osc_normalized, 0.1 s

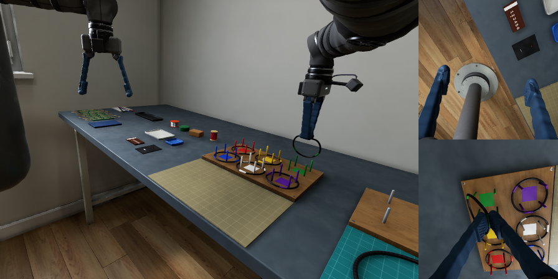R 739 -244 139, 5 -1 -100, -97 23 -5, 3. L 480 338 210, 1 0 -100, 64 -77 0, 124. Camera 58 -290 301, 83 47 -31, 51 -86 8

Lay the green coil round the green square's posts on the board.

[0.011, -0.004, -0.057, 0.000, 0.000, 0.000, 1.00, 0.000, 0.000, 0.000, 0.000, 0.000, 0.000, -1.00]
